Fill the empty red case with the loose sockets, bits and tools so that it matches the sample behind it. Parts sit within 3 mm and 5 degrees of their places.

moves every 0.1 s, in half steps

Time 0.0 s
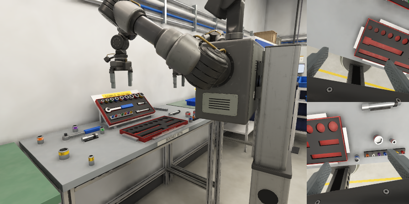C511 R547534580500600500558500581110e608452580 L461523490500600500558500582110e470447429

hold
R500496500 L500496500
R500484500e500484500 L500484500e500484500
R500468500e500468500 L500468500e500468500
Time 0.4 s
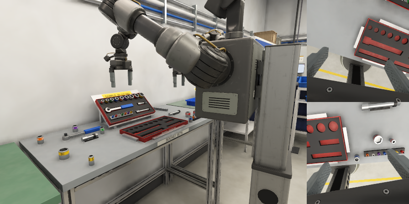C511 R547532581500600500558500581110e608451580 L461521491500600500558500582110e470446429

R500454500e500456500 L501454499e500456500
R501446499e500452497 L501446499e503452500
R500444497e500450497 L500446500e503450500
R500450500e501452499 L500450500e503452500
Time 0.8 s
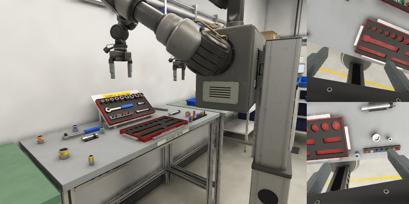C511 R547521580500600500558500581110e608441580 L461510491500600500558500581110e471436429

R500458500e500456500 L500456500e500456500
R500458500e500458500 L500456500e500456500
R500456500e500458500 L500458500e500458500
R500458500e500460500 L500460497e499460499
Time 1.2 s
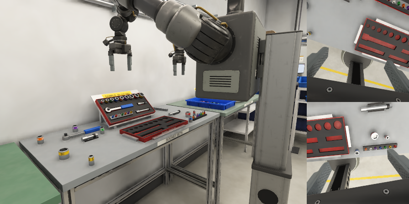C511 R547512581500600500558500581110e608432580 L461501491500600500558500582110e471427429

R501462499e500460500 L501462499e499460499
R501464499e499460501 L500462500e497460500
R500472500e499464504 L500472500e494466500
R500486500 L500486500
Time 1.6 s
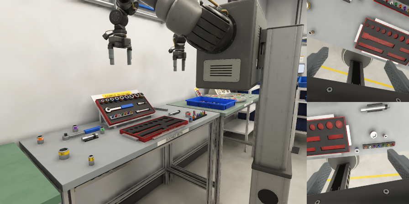C511 R547505580500600500558500581110e608424580 L461494490500600500558500582110e470419429

hold
hold
hold
hold
hold
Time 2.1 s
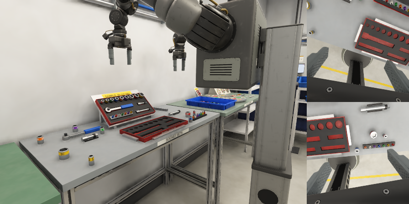C511 R547505580500600500558500581110e608424580 L461495491500600500558500582110e470418429

R507512498500492500500 L497502486e498492484
R514526497500484500500 L492506468e494486466
R524544495500474500500 L486512439e479490441
R530554495500468500500 L481518416e467500419
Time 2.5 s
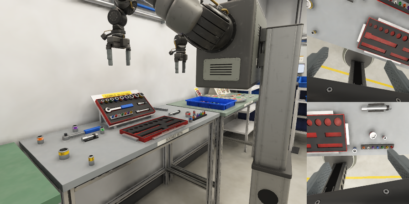C511 R550511580500600500549500587110e610426582 L460496484500600500558500582110e468417423

R532558492500464500500 L478522401e464508407
R534558494500464500500 L475522396e468512403
R532560495500464500500 L475522396e472512402
R534562496500464500500 L475522396e478514401
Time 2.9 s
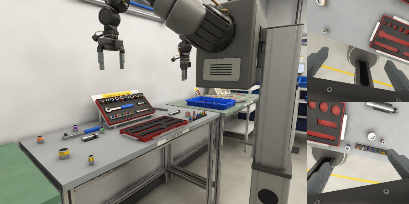C511 R557523579500600500525500597110e614433585 L455501463500600500558500582110e461419403

R534562496500464500500e524552521 L477522397e484518401
R534560496500466500500e526558519 L478524396e488522403
R534560496500464500500e524550515 L478524396e494524403
R532560495500464500500e523548514 L475522396e498524404
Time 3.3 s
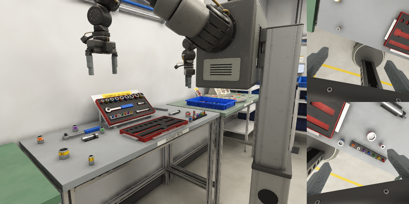C511 R564536579500600500499500600110e619443589 L450506442500600500558500581110e459423382

R534560494500464500500e526554514 L475522396e502528405
R532560495501466501500 L475524396e506532407
R527550498501472501500 L478524396e511536408
R520536497500478500500e516530504 L477522397e514538413
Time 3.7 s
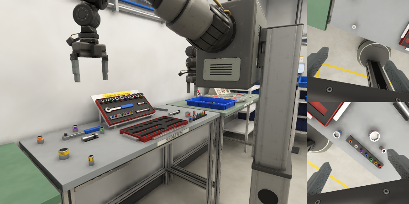C511 R570548578500600500476500597110e623453591 L445511421500600500558500581110e460430362

R511518497 L478522399e518540418
R504506498500496500500 L477522406e522532425
L483516428e523514447
L489510454e516506469
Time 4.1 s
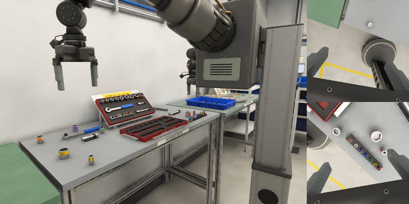C511 R571550577500600500470500595110e625455592 L440515402500600501558499581110e464436347

L495504479
hold
hold
hold
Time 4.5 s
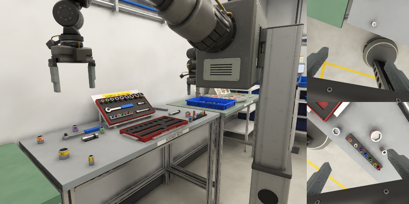C511 R572550577500600500471500596110e625455591 L440515399500600500558500582110e465437345

hold
hold
hold
B500500494
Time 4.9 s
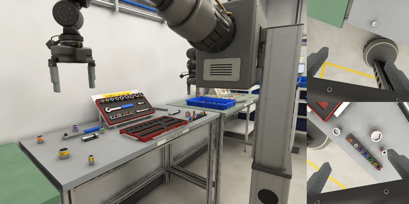C511 R571550577500600500471500596110e625455591 L440515399500600500558500582110e465437345

B500500482
B500500468
R504502501 L502498504 B500500457
B500500448
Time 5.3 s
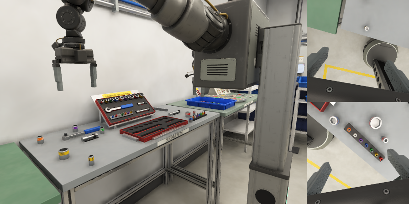C511 R584550578500600500479500598110e638455588 L437516412500600500565500576110e458437356

L502498504 B500500439
R502500501 B500500433
B500500428
R503498499 B500500426
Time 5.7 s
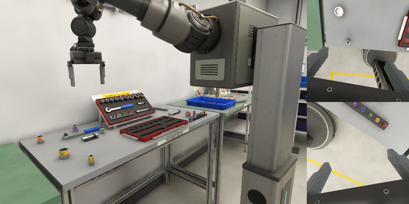C511 R613550577500600500499500600110e668456576 L436515445500600500579500562110e444437385

L502500501 B500500425
B500500427
B500500431
L499500497 B500500437
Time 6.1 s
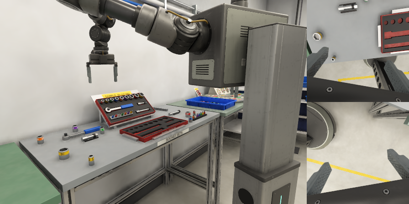C511 R645550569500600500522500598110e698456554 L442515480500600500591500542110e437437420

R498500500 B500500446
B500500456
B500500466
L498500498 B500500478
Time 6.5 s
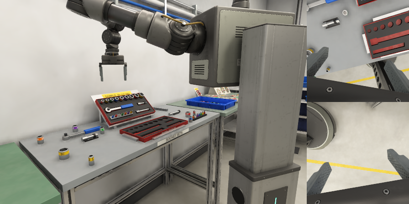C511 R663550560500600500535500594110e713456539 L450515500500600500596500529110e436437442

R498500500 B501500490
R496500502 L496500496 B509500499
R496498502 B523500501
L495504506 B535500501
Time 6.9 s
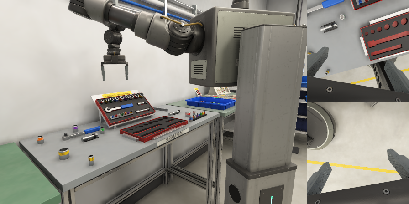C511 R664550562500600501537499593110e713456541 L450515504500600501596500528110e435437448

B539500500
B533500500
B519500500
B505500503
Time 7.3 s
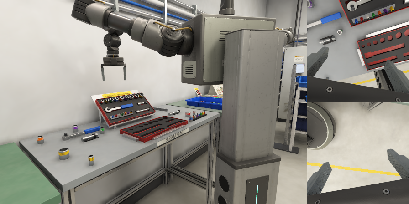C511 R659551579500600499537501593110e710455554 L445516523500600499596500528110e431437461

B500500510
B499500518
B499500527
R493504511 L495506509 B500500534
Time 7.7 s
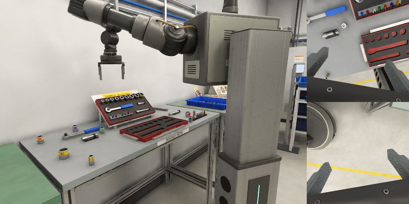C511 R654549577500600501532499595110e705455560 L443514510500600501595500532110e431437453

B500500542
B500500548
R501496494 B500500556
B500500562
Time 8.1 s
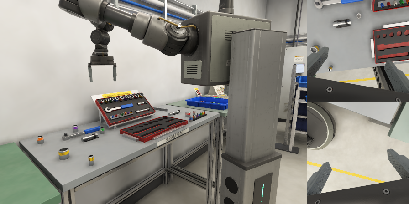C511 R634551589500600500518500598110e687455576 L435516491500600499589500546110e433437431

L500498492 B500500567
R497502501 B500500571
B500500576
B500500577
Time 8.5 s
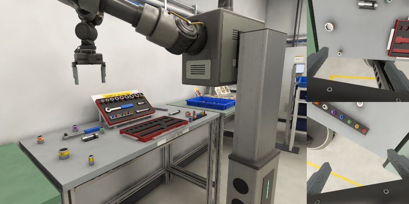C511 R603551595500600500496500600110e658455595 L431516456500600500577500564110e441437397

R501498498 B500500579
L502498494 B500500581
B500500582
L500500500 B500500580
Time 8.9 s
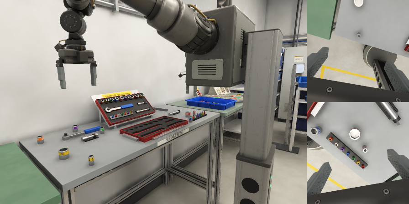C511 R567550595500600500472500596110e621455609 L435515417500600500559500581110e459437363

B500500579
B500500577
B500500574
B500500570
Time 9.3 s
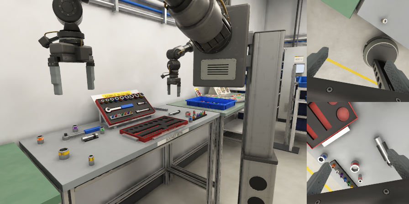C511 R535550586500600500450500586110e583455612 L447515383500600500538500592110e484437336

B500500566
B500500559
B500500552
L500498504 B500500546
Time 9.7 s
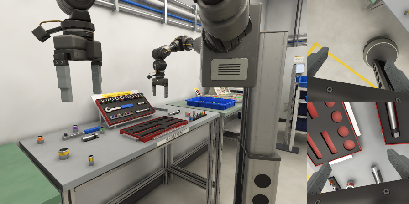C511 R510550574500600500435500576110e553455609 L463516358500600500520500598110e508437319

R503500501 B500500539
B500500531
B500500523
R501500502 B500500515
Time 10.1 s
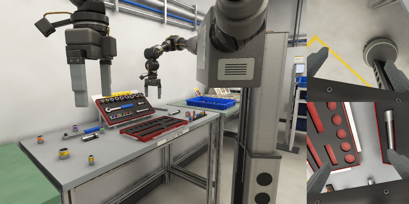C511 R499550566500600500427500569110e538455605 L472515346500600500510500599110e521437312

R501500504 L499500502 B500500507
hold
hold
hold
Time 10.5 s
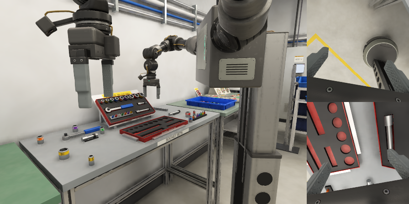C511 R498550565500600500426500568110e537456604 L474515345500600500509500600110e523437311

L500500500
hold
hold
hold
E499500
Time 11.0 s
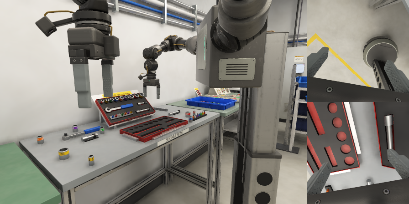C511 R498550565500600500427500568110e537456604 L473515345500600500509500600110e522437311

E486503
E459509
E430515
E412519
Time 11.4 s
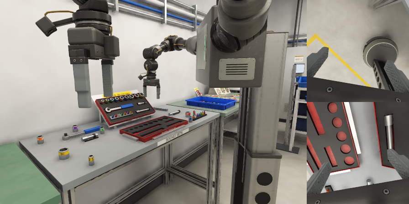C511 R498550565500600500427500568110e537456604 L473515345500600500509500600110e522437311

E415519
E438514
hold
hold
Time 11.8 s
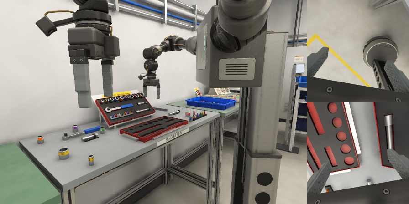C511 R498550565500600500427500568110e537456604 L473515345500600500509500600110e522437311

hold
hold
hold
hold
R504504516500508500460
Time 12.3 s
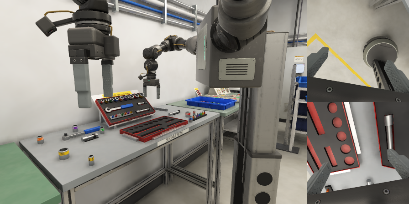C511 R498550565500600500427500568110e537456604 L473515345500600500509500600110e522437311

R506508533500516500460
R510514556500524500460
R512518573500532500460
R513520580500536500460
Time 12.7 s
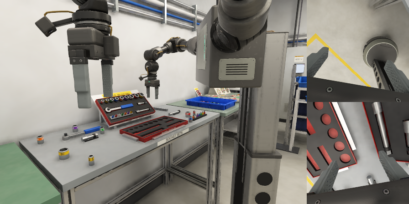C511 R499553576500600500438500579072e544459608 L473515345500600500509500600110e522437311

R513522583500538500460
R512520581500538500500
R513520580500538500500
R513520580501536501500
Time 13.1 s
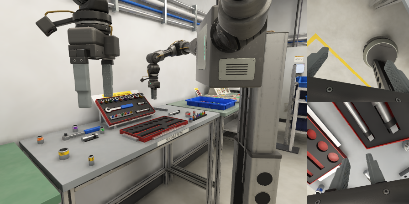C511 R502557592500600499462501592032e554464611 L473515345500600500509500600110e522437311

R513520580503536500500
R512520581501538499500
R512520581500538500500
R513520580501536501500
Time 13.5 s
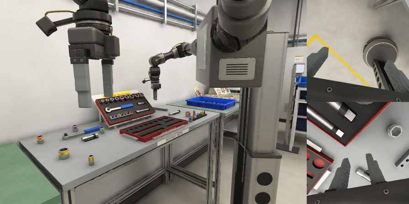C511 R505561609500600499488501599032e560468613 L473515345500600500509500600110e522437311

R512520578501536501500
R513520580501538499500
R512520581501538499500
R511520580501538501500e493516501
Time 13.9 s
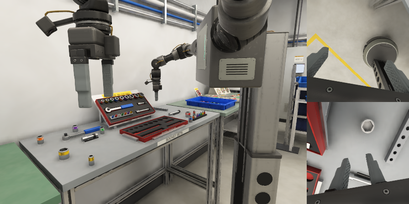C511 R508566626500600499514500599032e560470613 L474515345500600500509500600110e522437311

R511520580501536501500e489520497
R513520580500536500500e478518496
R513520580501536499500e465514494
R513520580503538500500e461518493
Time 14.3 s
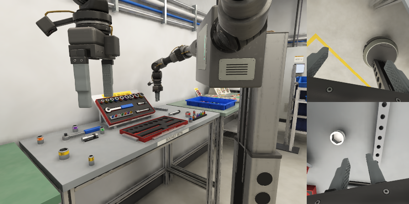C511 R510570642500600499540501592032e556473612 L474515345500600500509500600110e523437311

R509520575503536500500e452526487
R510524558500528500500e453530484
R505524538501516501500e468530489
R503514519
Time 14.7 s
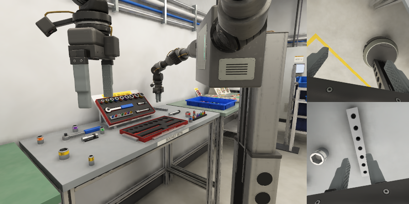C511 R512575655500600499557500582032e547479609 L473515345500600500509500600110e522437311

hold
hold
hold
hold
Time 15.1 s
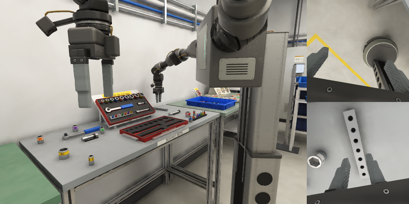C511 R512575655500600500558500581032e546480609 L474515345500600500509500600110e522437311

R500516500499502499500
R500532500
R499548501
R500556503
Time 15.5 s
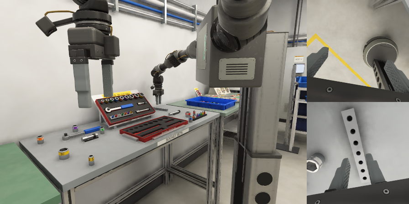C511 R512581656500600499559500581032e543484607 L473515345500600500509500600110e522437311

R500554500
R500540500
R500522500
hold
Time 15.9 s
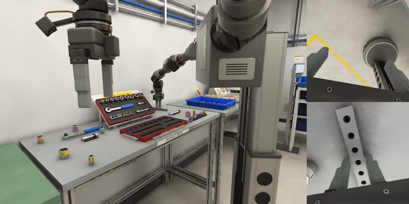C511 R512590656500600499559500581032e540492605 L473515345500600500509500600110e522437311

hold
R501498501501502499480
hold
R500500500500500500500
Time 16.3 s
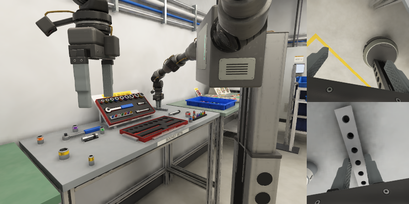C511 R512590656501600500559500581024e539492605 L473515345500600500509500600110e522437311

hold
hold
hold
R500484500
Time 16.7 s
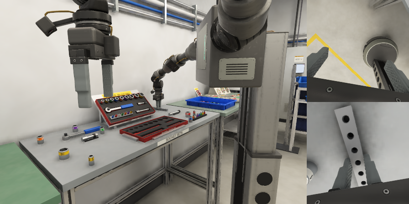C511 R512590656501600500559500581024e540492605 L473515345500600500509500600110e522437311

R501462499
R506430489500498500500
R517414474500492500500
R539430445499484501500
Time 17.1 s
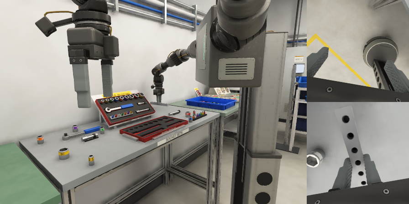C511 R514576652500600501556499583024e549481610 L473515345500600500509500600110e522437311

R556460419499476501500
R565484405499472501500
R565494402499472501500
R561500398499472499500
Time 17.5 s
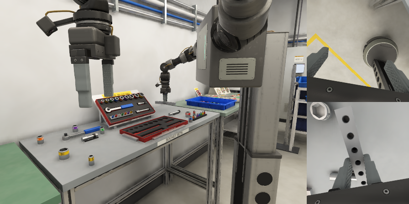C511 R527572633499600501539499592024e575475614 L474515345500600500509500600110e522437311

R554500393499470499500
R542500389497468500500
R531500385499468501500
R512502383499470501500
